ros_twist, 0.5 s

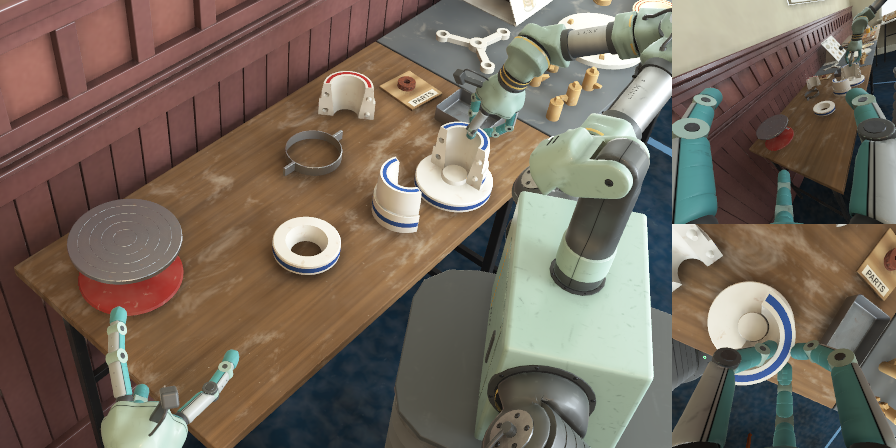R 161 -631 122, 28 -14 -95, -46 -89 -1, 18, tips 0 -16 147, 12 9 144, -16 10 143. L 497 196 346, 15 -99 -7, -98 -16 10, 142, tips 0 82 147, 71 -41 147, -71 -41 147. Base. Camera 212 762 1231, 11 -69 -72, -97 -22 6

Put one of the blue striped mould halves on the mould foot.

right_twist: {linear: {x: 0.001, y: 0.002, z: -0.001}, angular: {x: 0.00, y: 0.00, z: 0.00}}
right_gripper: {position: 0.003}
right_thumb: {thumb_x: 0.000, thumb_y: -0.032, thumb_z: 0.020}
right_index: {index_x: -0.002, index_y: 0.023, index_z: 0.005}
right_middle: {middle_x: 0.001, middle_y: 0.021, middle_z: 0.004}
left_twist: {linear: {x: -0.001, y: 0.000, z: 0.000}, angular: {x: 0.00, y: 0.00, z: 0.00}}
left_gripper: {position: 0.142}
left_thumb: {thumb_x: 0.000, thumb_y: 0.000, thumb_z: 0.000}
left_index: {index_x: 0.000, index_y: 0.000, index_z: 0.000}
left_middle: {middle_x: 0.000, middle_y: 0.000, middle_z: 0.000}
cmd_vel: {linear: {x: 0.000, y: 0.000}, angular: {z: 0.000}}
